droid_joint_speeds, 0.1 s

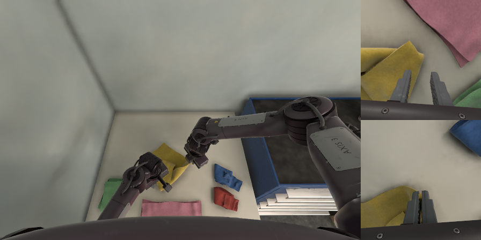R joints 70 16 -120 78 -48 -15 29, 434 -63 874, 7 4 -100, -83 -56 -8, 3. L joints -13 6 -21 95 -13 -83 73, 337 106 861, -4 1 -100, -62 78 3, 30. Torso joints 941. Base. Head 0 54. Camera 128 0 1642, 58 0 -82, 0 -100 0

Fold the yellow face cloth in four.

[-0.04, 0.02, -0.05, 0.01, 0.09, -0.03, -0.09, 1.00, -0.11, -0.03, 0.16, 0.57, -0.22, -0.42, -0.28, 0.72, 0.001, 0.000, 0.000, 0.00, 0.00, 0.00]
